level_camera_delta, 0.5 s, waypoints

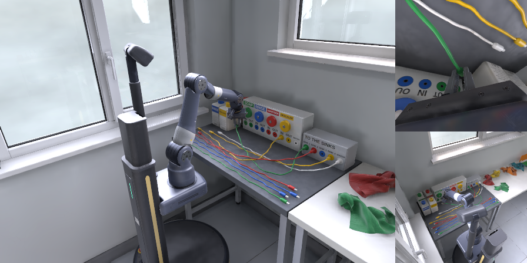R 209 735 1649, 9 94 33, -97 1 24, 14. Base. Camera 812, -3 42 91, 100 6 0

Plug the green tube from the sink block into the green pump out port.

R528478501519561479486 B500500500
